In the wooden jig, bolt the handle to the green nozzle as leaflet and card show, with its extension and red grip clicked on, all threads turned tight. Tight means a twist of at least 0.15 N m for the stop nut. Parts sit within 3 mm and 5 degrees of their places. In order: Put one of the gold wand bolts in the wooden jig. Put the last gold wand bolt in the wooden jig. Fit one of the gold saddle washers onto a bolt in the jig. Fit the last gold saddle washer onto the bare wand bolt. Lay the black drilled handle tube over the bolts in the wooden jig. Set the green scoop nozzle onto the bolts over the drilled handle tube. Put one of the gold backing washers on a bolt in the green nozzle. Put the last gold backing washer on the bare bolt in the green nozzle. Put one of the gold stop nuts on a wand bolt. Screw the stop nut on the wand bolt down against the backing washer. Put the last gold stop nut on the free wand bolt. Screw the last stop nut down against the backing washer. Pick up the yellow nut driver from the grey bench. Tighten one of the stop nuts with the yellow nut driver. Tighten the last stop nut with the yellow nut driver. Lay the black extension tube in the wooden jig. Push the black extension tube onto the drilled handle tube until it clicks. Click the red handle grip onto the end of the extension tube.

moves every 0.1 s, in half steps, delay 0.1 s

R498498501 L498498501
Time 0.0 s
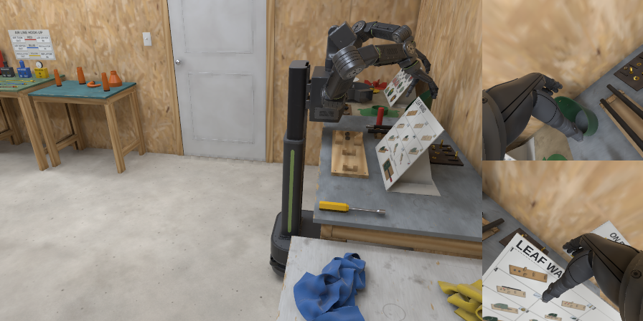C526 R681603615500600500597500476081t513490603i518589604m503590605r489590602l476588586e592561582 L715597702500600500403500524081t513510603i518411604m503410605r489410602l476412586e663556778

R498496501 L498496501
R498490501e502490499 L499490502e502490499
R499478502e502478499 L499480502e502480499
R497466503e502466499 L497466503e500466500
R497456503e501456502 L496456501e502456499
R496444501e501448502 L496444501e499450498
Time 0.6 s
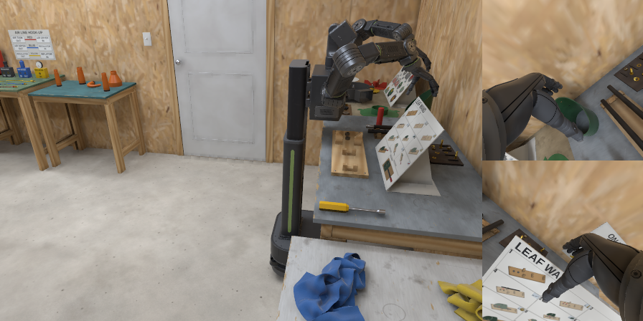C526 R681600615500600500597500476081t513490603i518589604m503590605r489590602l476588586e592559582 L715595702500600500403500524081t513510603i518411604m503410605r489410602l476412586e663553778

R498434501e501444504 L498434501e499446498
R498438501e501446502 L498438501e499448498
R498444501e502448501 L499444502e502450499
R498448501e502448499 L499448502e502450499
R498446501e502446499 L499446502e502448499
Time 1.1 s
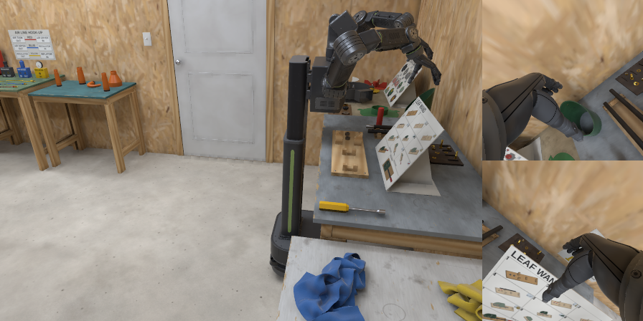C526 R681588615500600500597500476081t513490603i518589604m503590605r489590602l476588586e592547583 L715582702500600500403500524081t513510603i518411604m503410605r489410602l476412586e663542778

R499444502e502446499 L498446501e502446499
R497444503e502446501 L496444501e501446498
R496446501e502446499 L496448501e500448500
R498446501e500446500 L496446501e500446500
R498448501e502446499 L498448501e502448499
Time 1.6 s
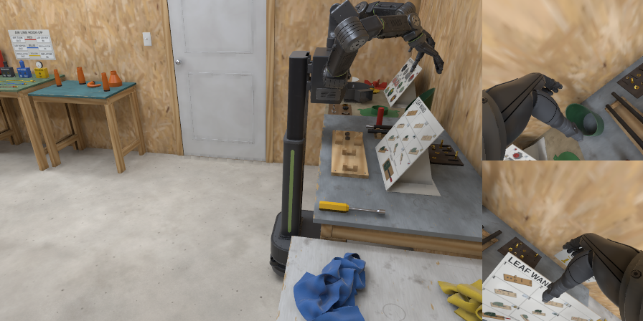C526 R681576615500600500597500476081t513490603i518589604m503590605r489590602l476588586e592536583 L715571702500600500403500524081t513510603i518411604m503410605r489410602l476412586e663531778

R499446502e502446501 L498446501e502448499
R499450502e502448499 L499448502e502448499
R498448501e502448499 L499448502e500448500
R496448501e500448500 L497448503e500448500
R496446501e500448500 L496446501e502448499
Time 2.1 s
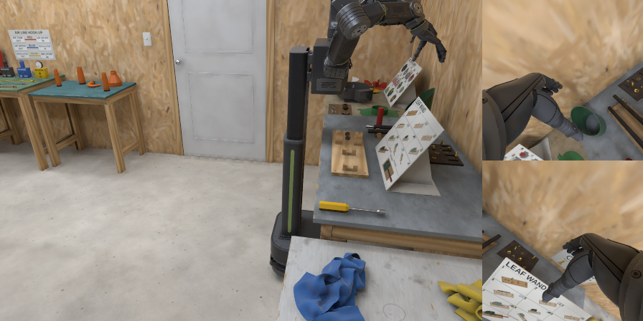C526 R681565615500600500597500476081t513490603i518589604m503590605r489590602l476588586e592525583 L715559702500600500403500524081t513510603i518411604m503410605r489410602l476412586e663520778

R497444503e502446501 L496446501e502448499
R499444502e502446501 L498446501e501448498
R498450501e502448499 L498450501e502448499
R498448501e502448499 L499448502e502448499
R496448501e502446499 L499446502e502448499
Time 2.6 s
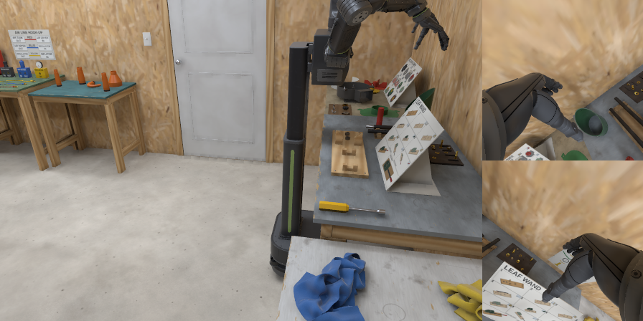C526 R681554615500600500597500476081t513490603i518589604m503590605r489590602l476588586e592513583 L715548702500600500403500524081t513510603i518411604m503410605r489410602l476412586e663508778

R497448503e502446499 L497448503e502448499
R497456503e502448499 L496456501e502448499
R498468501e504460499 L496468501e502460499
R498482501e502476499 Le502476499
hold
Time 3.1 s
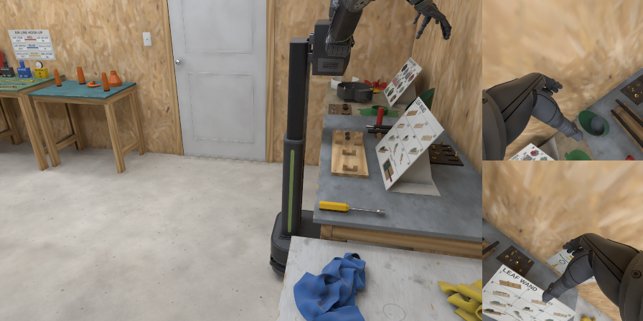C526 R681544615500600500597500476081t513490603i518589604m503590605r489590602l476588586e592503583 L715538702500600500403500524081t513510603i518411604m503410605r489410602l476412586e663497778

hold
hold
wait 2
Lm500501500
Li498500500m500516499r500509501l500502501
Li497500500m500537488r500536496l502520506
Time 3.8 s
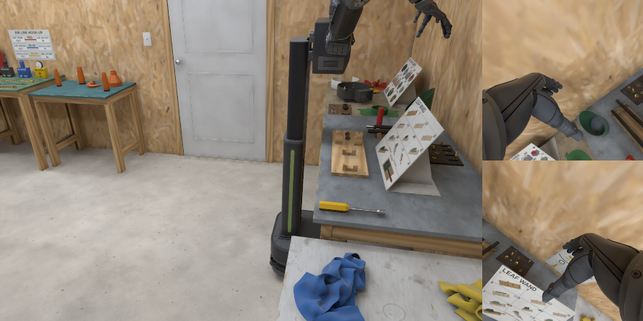C526 R681543615500600500597500476081t513490603i518589604m503590605r489590602l476588586e592501583 L715538702500600500403500524081t513510603i518411604m503411605r489410602l476412586e663496778

Li496500500m501547468r502554473l505545497
Li497500500m502536463r502545457l506552473
Lm501516473r502521461l504533460
Li499500500m501504488l502511468
Lm500501494l500500488
